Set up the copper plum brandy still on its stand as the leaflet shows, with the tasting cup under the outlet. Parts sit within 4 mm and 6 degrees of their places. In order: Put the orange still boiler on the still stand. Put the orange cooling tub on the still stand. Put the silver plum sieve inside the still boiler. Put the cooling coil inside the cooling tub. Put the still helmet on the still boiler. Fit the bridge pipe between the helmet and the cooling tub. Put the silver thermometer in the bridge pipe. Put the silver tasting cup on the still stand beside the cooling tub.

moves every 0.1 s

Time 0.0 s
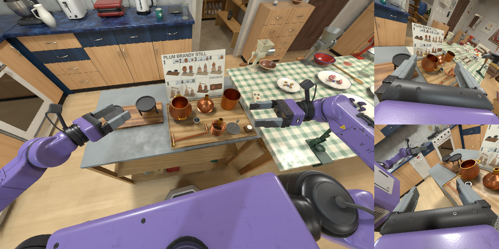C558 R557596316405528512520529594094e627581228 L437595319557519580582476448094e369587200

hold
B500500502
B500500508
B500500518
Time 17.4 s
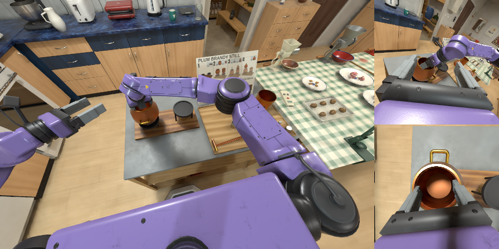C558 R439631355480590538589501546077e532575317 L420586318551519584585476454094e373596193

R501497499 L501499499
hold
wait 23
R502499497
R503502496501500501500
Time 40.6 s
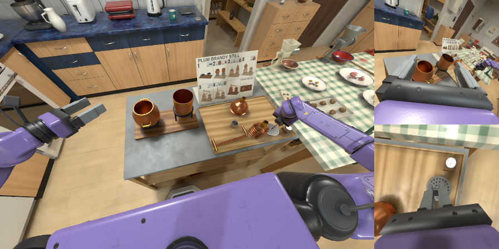C558 R631657347537590523553500415015e629584256 L420586318551519584585476454094e373596193

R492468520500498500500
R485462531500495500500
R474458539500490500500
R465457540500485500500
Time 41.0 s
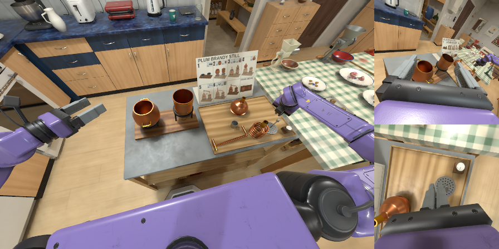C558 R627645356535590525558500418008e629582262 L420586318551519584585476454094e373596193

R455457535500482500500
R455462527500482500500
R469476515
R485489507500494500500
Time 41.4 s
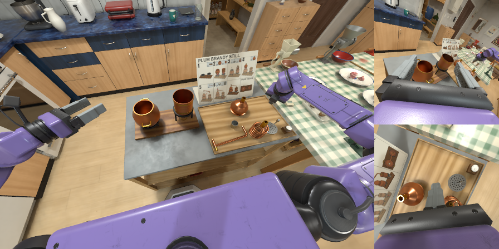C558 R613632366530590531573500431000e627579271 L420586318551519584585476454094e373596193

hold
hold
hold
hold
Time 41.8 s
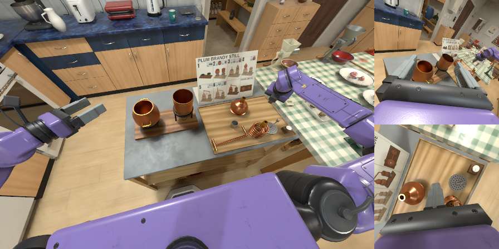C558 R612632366529590531573500432000e627579271 L420586318551519584585476454094e373596193

R503499489500503500510
R508500476500506500536
R516503460500512500500
R522508451500517500500
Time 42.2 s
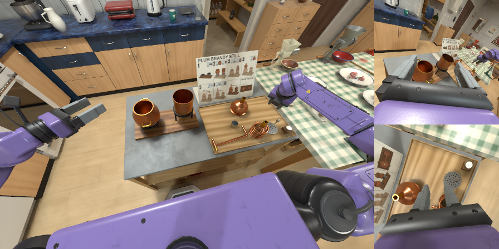C558 R615633358532590529567500426036e628581265 L420586318551519584585476454094e373596193

R525516454500518500500
R524523464500516500500
R519526480500511500500
R514524493500506500503
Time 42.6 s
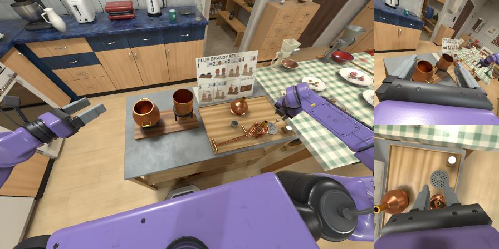C558 R622639347536590524555500416036e630585255 L420586318551519584585476454094e373596193

R508516499
hold
hold
R500500500500500500503
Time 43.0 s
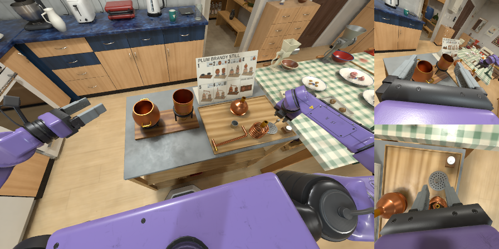C558 R624643347537590523553500415039e630585255 L420586318551519584585476454094e373596193

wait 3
R500500500
hold
hold
R504509502
R507519504
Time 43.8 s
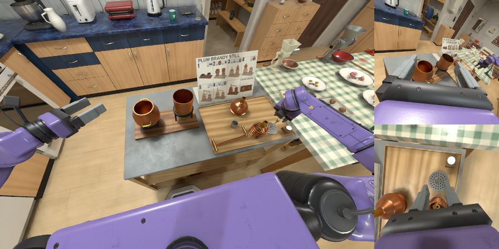C558 R625644347537590523553500415039e630585255 L420586318551519584585476454094e373596193

R511528506499499500500
R513532507
R513530507
R511526506
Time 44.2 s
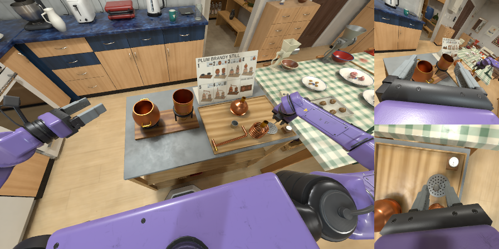C558 R628653349536590522553499415039e629585258 L420586318551519584585476454094e373596193

R507517504
hold
hold
hold
hold
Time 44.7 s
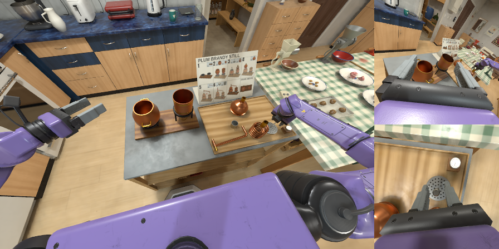C558 R630658350536590523554500416039e629585259 L420586318551519584585476454094e373596193

R500499500500500500461
hold
hold
R499500500
hold
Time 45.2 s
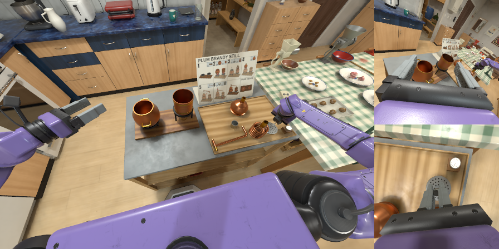C558 R630657350536590523553500416015e629585259 L420586318551519584585476454094e373596193

hold
R500495502
R499485504
R495472512500499500500
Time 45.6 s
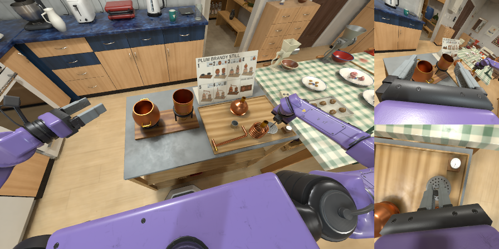C558 R630657351536590523554500416015e629585260 L420586318551519584585476454094e373596193

R488461523500497500500
R478454532500494499500
R468452535500490499500
R459453532500486500500
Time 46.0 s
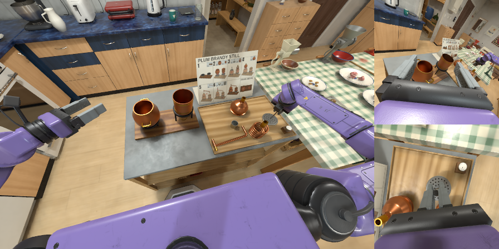C558 R625644358536590524557499418015e628582266 L420586318551519584585476454094e373596193

R451455527501483500500
R445458521501480500500
R441461515500479500500
R438464510500478500500
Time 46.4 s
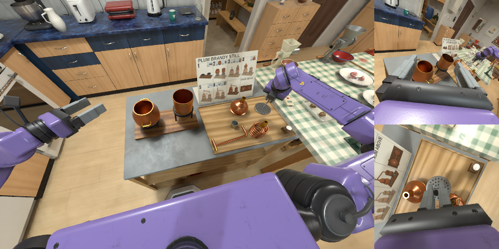C558 R606628368529590532574499433015e626577274 L420586318551519584585476454094e373596193

R435466506500478500500
R434469503500477500500
R432471500500477501500
R432473498500477501500
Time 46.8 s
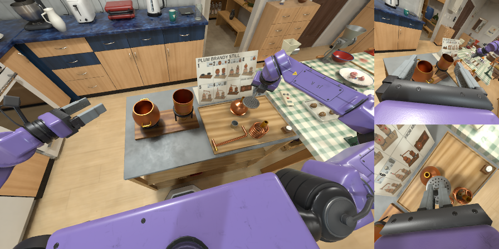C558 R587618369522590538588499452015e623573280 L420586318551519584585476454094e373596193

R431475496500478501500
R430477494500478500500e485485524
R429479492500479500500
R429481491500479500500
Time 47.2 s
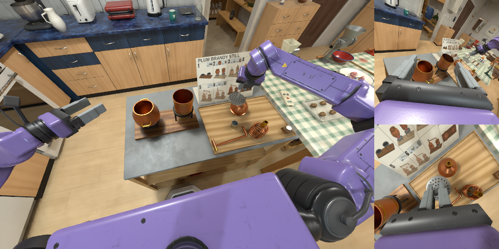C558 R561609367510590542598499479015e618567288 L420586318551519584585476454094e373596193

R429482491500479501500
R429483490500480501500
R429485490500481501500
R428486490500482500500
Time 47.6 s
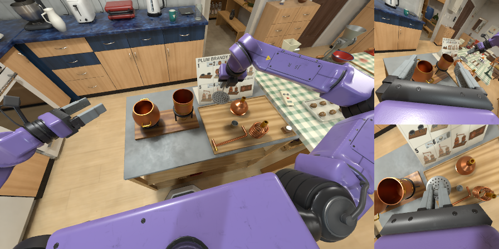C558 R540604364501590543600499499015e610561297 L420586318551519584585476454094e373596193

R428488490500482500500
R428490490500483501500
R428491490500484501500
R428492490500485501500e454491526
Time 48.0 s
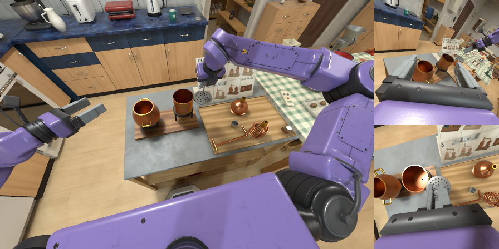C558 R513600360492590542598499522015e596555307 L420586318551519584585476454094e373596193

R427493491500486501500
R427495492500487501500
R427497493500487501500
R427499494500488501500
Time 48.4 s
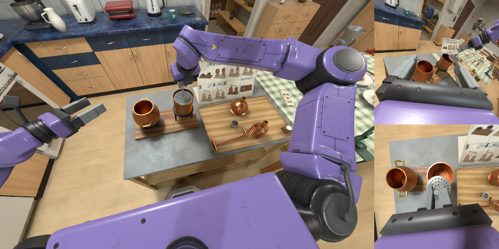C558 R489598357485591540593499537015e579552314 L420586318551519584585476454094e373595193

R427501495501489501500
R427503496501491501500
R427506498501491501500
R428510500500492501500
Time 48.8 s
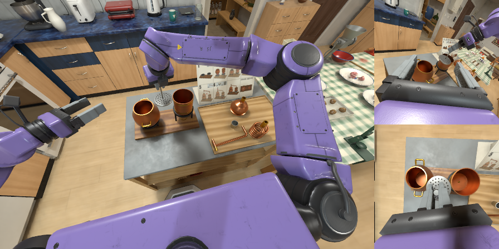C558 R465598355480590538588499548015e558552318 L420586318551519584585476454094e373595193

R431514502500494501500
R438518504501496501500
R450521505501498501500
R466522505
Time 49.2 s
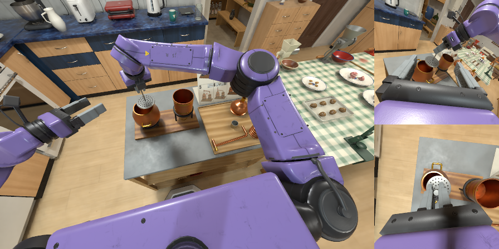C558 R445603355478591536585499553015e537556316 L420586318551519584585476454094e373595193

R482523504
R493519503
R499512502
R500505502
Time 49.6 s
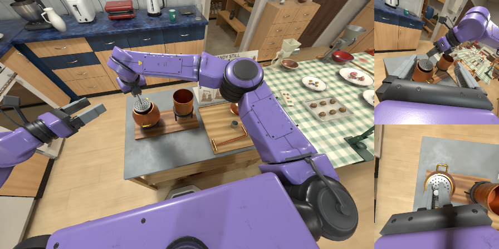C558 R438610356477590537585500553015e532560315 L420586318551519584585476454094e373596193

hold
hold
hold
R501502500
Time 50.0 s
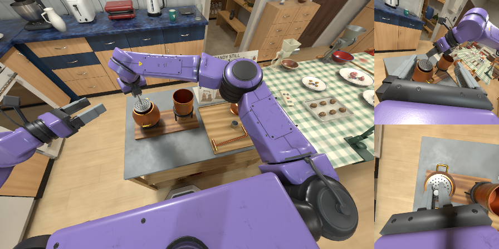C558 R438611356477590537585500553015e532560316 L420586318551519584585476454094e373596193

R501506500
R501514500
R501523500
R501535500
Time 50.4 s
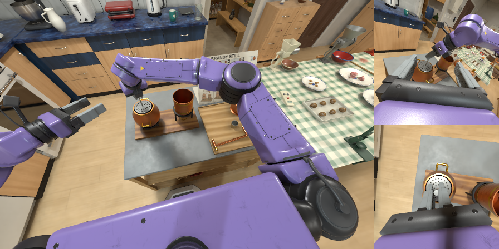C558 R438615356477590537585500553015e532562316 L420586318551519584585476454094e373596193

R500544500
R500549500
R500550499
R500546499
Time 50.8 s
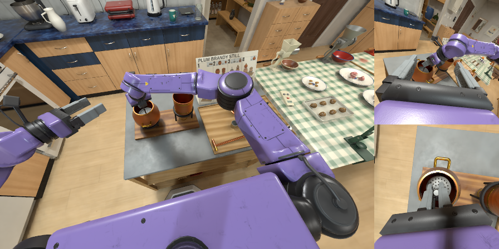C558 R438632356478590537585499553015e532570317 L420586318551519584585476454094e373596193

R501539499
R501529500
R501521500
R500512500
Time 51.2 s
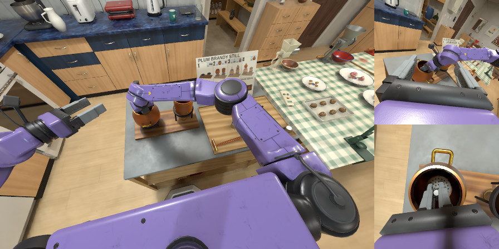C558 R439642356477590537585500553015e531576317 L420586318551519584585476454094e373596193

hold
hold
R500501499
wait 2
R500501499499500500519
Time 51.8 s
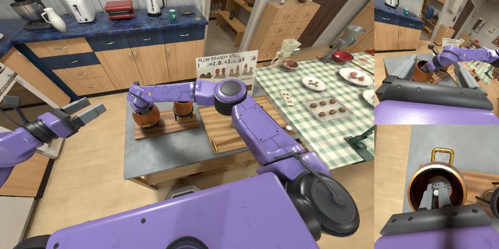C558 R438643356477590537585500553015e531577317 L420586318551519584585476454094e373596193

hold
hold
hold
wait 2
R500489500
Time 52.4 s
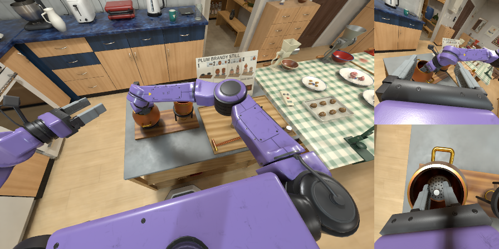C558 R438643356477591536585500553034e531577317 L420586318551519584585476454094e373596193

R500478500
R501465500
R503460499
R512463495
